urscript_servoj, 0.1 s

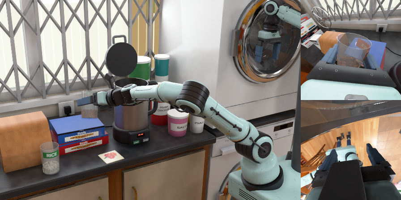R joints -73 1 -44 75 -21 108 22, 286 -173 385, 0 0 -100, 0 -100 0, 94. L joints 89 27 72 90 56 -21 61, 475 618 235, 77 52 -36, 38 -83 -41, 73. Torso joints 325. Camera -896 1090 813, 81 -46 -36, -48 -88 2
servoj([-1.2750, 0.0151, -0.7710, 1.3064, -0.3612, 1.8912, 0.3832]) # right
rq_move(0) # right
servoj([1.5511, 0.4751, 1.2531, 1.5703, 0.9830, -0.3702, 1.0587]) # left
rq_move(57) # left
set_torso([0.325])

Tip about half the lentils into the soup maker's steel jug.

servoj([-1.2760, 0.0157, -0.7701, 1.3047, -0.3610, 1.8924, 0.3846]) # right
servoj([1.4782, 0.3478, 1.1389, 1.4918, 1.5739, -0.2936, 0.4848]) # left
rq_move(92) # left
